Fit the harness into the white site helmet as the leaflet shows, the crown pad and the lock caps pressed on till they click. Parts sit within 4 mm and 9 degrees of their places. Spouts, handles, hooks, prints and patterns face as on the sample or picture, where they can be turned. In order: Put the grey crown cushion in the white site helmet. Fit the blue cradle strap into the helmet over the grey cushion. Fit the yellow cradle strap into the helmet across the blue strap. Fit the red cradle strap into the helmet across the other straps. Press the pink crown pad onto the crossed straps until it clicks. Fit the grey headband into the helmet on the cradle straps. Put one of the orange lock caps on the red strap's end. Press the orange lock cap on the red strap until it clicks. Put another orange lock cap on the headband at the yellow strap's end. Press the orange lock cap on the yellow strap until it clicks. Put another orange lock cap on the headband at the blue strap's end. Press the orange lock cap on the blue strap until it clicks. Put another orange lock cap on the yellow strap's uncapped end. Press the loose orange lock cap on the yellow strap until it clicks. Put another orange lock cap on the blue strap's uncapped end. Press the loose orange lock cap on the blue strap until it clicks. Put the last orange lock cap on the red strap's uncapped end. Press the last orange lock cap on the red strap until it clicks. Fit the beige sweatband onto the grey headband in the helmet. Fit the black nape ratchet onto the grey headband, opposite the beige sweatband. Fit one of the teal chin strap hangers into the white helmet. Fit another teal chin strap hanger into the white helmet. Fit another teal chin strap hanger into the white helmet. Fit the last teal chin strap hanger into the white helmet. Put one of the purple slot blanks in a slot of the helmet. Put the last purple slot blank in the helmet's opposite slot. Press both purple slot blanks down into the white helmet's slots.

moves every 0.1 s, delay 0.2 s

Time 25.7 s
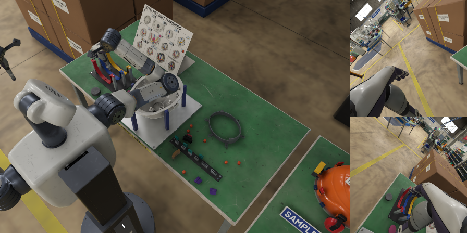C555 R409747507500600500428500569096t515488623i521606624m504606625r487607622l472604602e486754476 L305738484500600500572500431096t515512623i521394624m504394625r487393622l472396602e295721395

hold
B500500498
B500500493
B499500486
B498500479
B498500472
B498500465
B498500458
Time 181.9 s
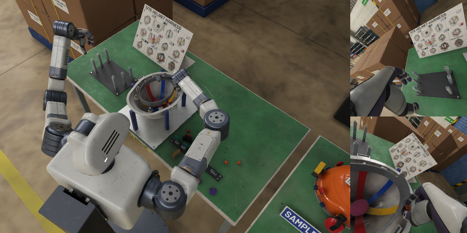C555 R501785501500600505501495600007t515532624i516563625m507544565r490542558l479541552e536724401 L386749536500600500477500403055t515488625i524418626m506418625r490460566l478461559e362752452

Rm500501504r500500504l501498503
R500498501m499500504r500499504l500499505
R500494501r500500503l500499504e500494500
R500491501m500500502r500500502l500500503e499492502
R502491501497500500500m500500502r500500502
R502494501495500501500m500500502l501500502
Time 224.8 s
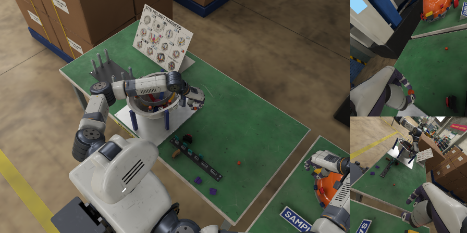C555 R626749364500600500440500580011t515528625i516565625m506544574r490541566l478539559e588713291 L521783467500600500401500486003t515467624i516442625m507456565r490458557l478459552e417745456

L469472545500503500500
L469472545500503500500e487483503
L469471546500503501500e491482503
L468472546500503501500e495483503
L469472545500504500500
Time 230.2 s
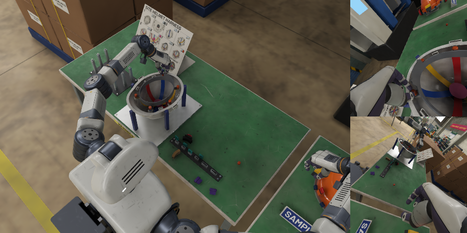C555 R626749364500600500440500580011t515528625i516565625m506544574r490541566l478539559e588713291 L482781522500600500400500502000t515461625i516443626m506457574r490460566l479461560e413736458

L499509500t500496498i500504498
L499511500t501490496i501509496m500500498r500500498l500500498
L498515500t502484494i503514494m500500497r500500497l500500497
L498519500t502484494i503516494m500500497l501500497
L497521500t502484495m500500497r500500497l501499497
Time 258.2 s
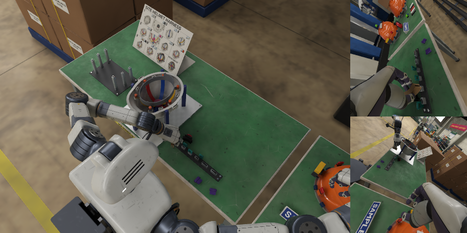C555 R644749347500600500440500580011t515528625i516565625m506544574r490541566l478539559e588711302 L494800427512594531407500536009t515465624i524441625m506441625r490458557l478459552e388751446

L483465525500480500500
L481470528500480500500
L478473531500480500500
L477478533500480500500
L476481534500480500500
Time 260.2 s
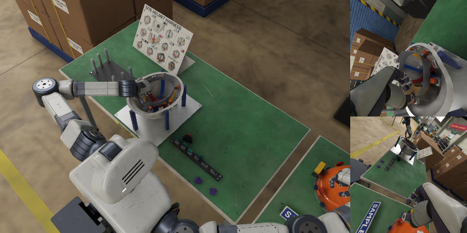C555 R644749347500600500440500580011t515528625i516565625m506544574r490541566l478539559e588711302 L457775477476594524429500430009t515465624i524441625m506441625r490458556l478458551e367724441

L500500500
L501503500500499500500
L501505500500498501500
L501507500
L501506500i498509497m500507497
L500506500
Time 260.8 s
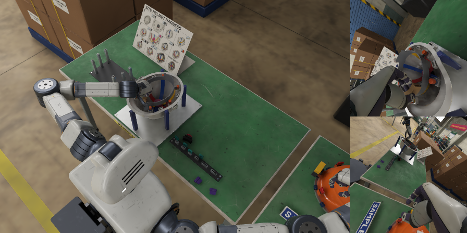C555 R644749347500600500440500580011t515528625i516565625m506544574r490541566l478539559e588711302 L457776477475594524430500429009t515465624i524441625m506441625r490458556l478458551e368725442

L500507500499500500500
L500508500
L500508500
L500507501
L499507500
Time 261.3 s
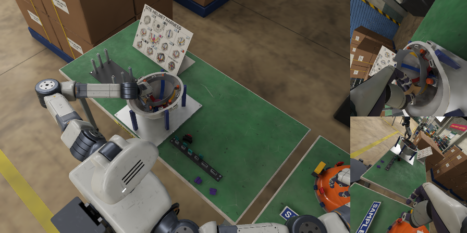C555 R644749347500600500440500580011t515528625i516565625m506544574r490541566l478539559e588711302 L457779477475594523430499429009t515465624i524441625m507441625r490458556l478458551e369726442

L499507500
L499507500
L500507500
L500507500
L499508499
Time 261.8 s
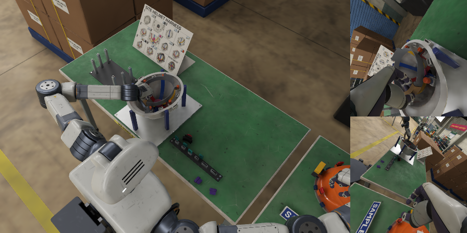C555 R644749347500600500440500580011t515528625i516565625m506544574r490541566l478539559e588711302 L457782477475594523430499429009t515465624i524441625m507441625r490458556l478458551e369727442

hold
L500501501500500500500
hold
hold
hold
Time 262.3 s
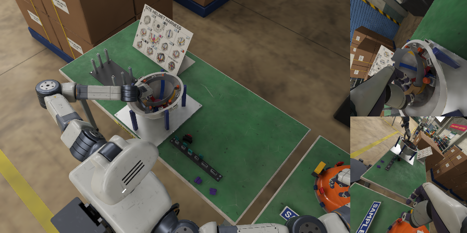C555 R644750347500600500440500580011t515528625i516565625m506544574r490541566l478539559e588711302 L457782477475594524430500429009t515465624i524441625m507441625r490458556l478458551e369727442

hold
hold
L500500501
hold
hold
hold
L500500500
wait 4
Lt502491498i499505499m499504499
Lt499500500i500501500m500501500
Lt500502500i500498500m500498500
Lt500504500i500496500m500496500
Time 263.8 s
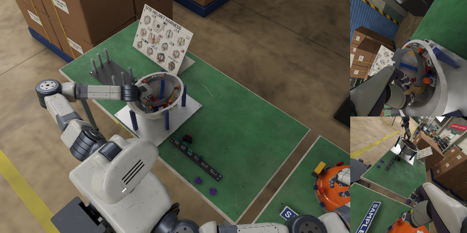C555 R644749347500600500440500580011t515528625i516565625m506544574r490541566l478539559e588711302 L457782477476594524430500429010t515465624i524441626m507440625r490458556l478458551e369727442

Lt500510499i500489499m500489499r500501502l500501501
Lt500513500i500487500m500488500r500503503l501503503
Lt500509500i500491500r500502506l500501504
Lr500501504l501501506
Lm500499500r500500503l501501505
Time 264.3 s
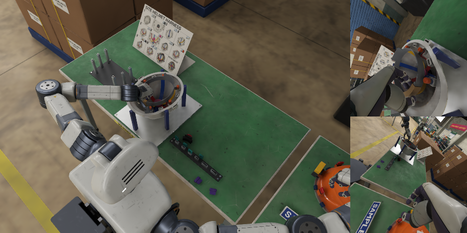C555 R644749347500600500440500580011t515528625i516565625m506544574r490541566l478539559e588711302 L457782477475594524430500429029t515475624i524431625m507430625r490459558l478459552e369727442

Lr500500502
Lr500500502l500500502
Lr500500502
L500495500r500500502l500500501
L501486499499499500500r500500502
L507480496498498500500
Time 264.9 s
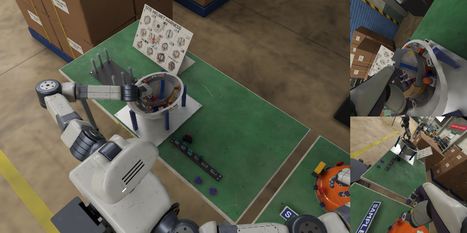C555 R644749347500600500440500580011t515528625i516565625m506544574r490541566l478539559e588711302 L457782477475594524430500429037t515480624i524427626m507427625r490460564l479461559e369727442

L517480491496498499500
L531485484495497498500
L544491478494496498500
L553498473494495498500
L556502472494494498500
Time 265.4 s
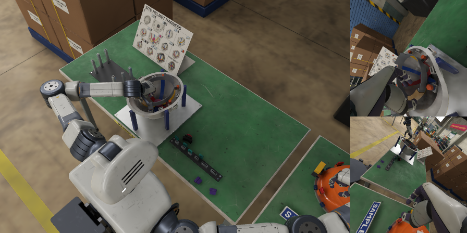C555 R644749347500600500440500580011t515528625i516565625m506544574r490541566l478539559e588711302 L461775475476595520432498427037t515480624i524427626m507427625r490460566l479461559e374732445

L556506471493494498500
L555510472493494497500e565527505
L552517473493495497500
L549524475494495497500
L544534477494495497500
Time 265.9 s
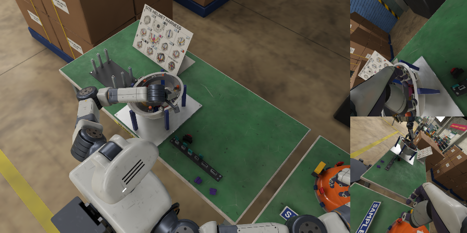C555 R644749347500600500440500580011t515528625i516565625m506544574r490541566l478539559e588711302 L489776461479598506439492421037t515480624i524427626m507427625r490460566l479461559e405751452

L538542480494495496500
L530551485494495496500
L522556489494494496500
L514558493494494496500e500522485
L507560496494495496500
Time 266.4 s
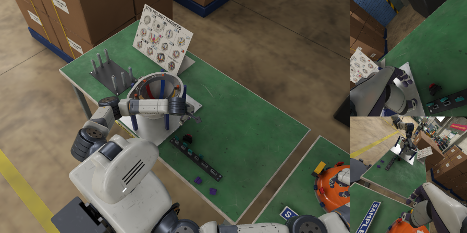C555 R644750347500600500440500580011t515528625i516565625m506544574r490541566l478539559e588711302 L509790451484599496445487418037t515480624i524427626m507427625r490460566l479461559e424763447

L503553499495496496500
L500542500497497497500
L500525500498498498500
L500512500
hold
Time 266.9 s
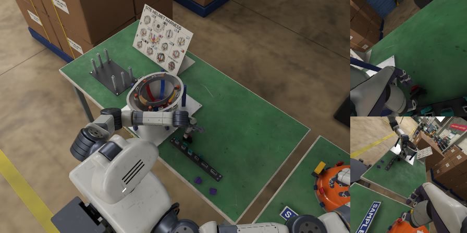C555 R644750347500600500440500580011t515528625i516565625m506544574r490541566l478539559e588711302 L514817448490598485451482415037t515480624i524427626m507427625r490460566l479461559e423772440

hold
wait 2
L500505500501500500500t500495500i500506500m500505500
L500509500
L500512499501500500500t500495500i500506500m500505500
L500510500t500496500i500506500m500505500
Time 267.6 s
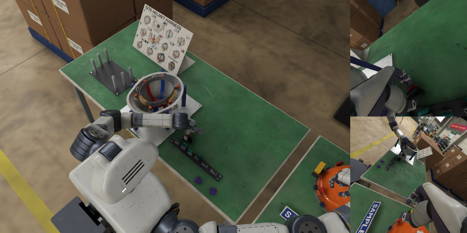C555 R644749347500600500440500580011t515528625i516565625m506544574r490541566l478539559e588711302 L514822448492598484452482414036t515479624i524428626m507428625r490460566l479461559e423773439

L500507500t500496500i500506500m500505500
Lt500501500i500501500m500505500
Lt501493499i499503499m500502499
Lt502483495i499508497m499505497r500499498l500500498
Lt503473492i498512496m499509496r500500497l501500497
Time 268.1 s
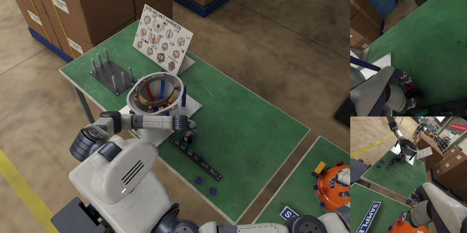C555 R644749347500600500440500580011t515528625i516565625m506544574r490541566l478539559e588711302 L515825448492599485452483414026t514476625i524435626m507434626r490460566l479461559e423774438

Lt503472491i498512496m499510496
Li498513496r500500497l501499497
Lt503477493i499512496r500500497
Lt503483495i499509497m500507497l500500498
L499497500t502489497i499506498m500504498r500499497l500500498
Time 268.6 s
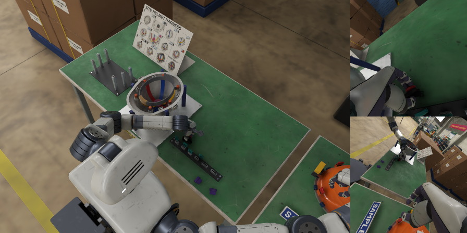C555 R644749347500600500440500580011t515528625i516565625m506544574r490541566l478539559e588711302 L515825448492599485451483414023t514473624i523436625m506435625r490460562l479461556e423774438

L499485500t502494499i499504499m500502500r499499499l500499499
L499467502501502500500
L500450503501503500500t501494499i500504499m500502500r500500502l500500501e502482515
L498441507500504500500t501492499i500505499m500503499e503476519
L496438512500505501500t501491498m500504499r500499500
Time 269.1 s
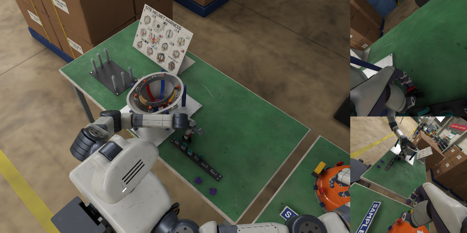C555 R644750347500600500440500580011t515528625i516565625m506544574r490541566l478539559e588711302 L514820448492599485451483414020t515471624i523437625m506436625r490459559l479459554e423773439

L494440518499505501500t501489498i499506499m500505499
L493443524500505500500t501488497i499507498m500506498l500500499
L491447530500505500500t501486496i498508498r500500498l500499499
L489451536500505500500t502484496i498508498m499507498r500499498l500499498
L487456542499504500500t503483495i498509498m499508497r500499498
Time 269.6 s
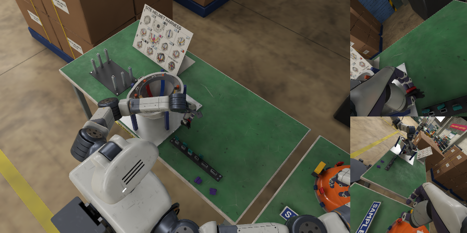C555 R644750347500600500440500580011t515528625i516565625m506544574r490541566l478539559e588711302 L512791455490599486445483418018t514471624i524439625m507437625r490458560l478460554e423761448

L485461547500504500500t503482494i499509497r500499498
L484466550500504500500t503481494i499510497m500508497l500499499
L484470553500505500500t503479494m500509497
L483474554500505500500t504479493r500500499l500500499
L482477556500504500500t504477492i498511496m499510496
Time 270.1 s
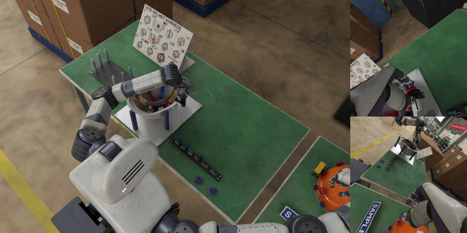C555 R644749347500600500440500580011t515528625i516565625m506544574r490541566l478539559e588711302 L506772473489599487439483422017t514471624i524439625m506438625r490457557l478459552e419750454

L483482556501504500500t504476491m499511495
L483488557501504500500t505474491i498512496
L485498549501504500500t505473490m499512495
L487509539500503500500
L492518525500503500500e498499500
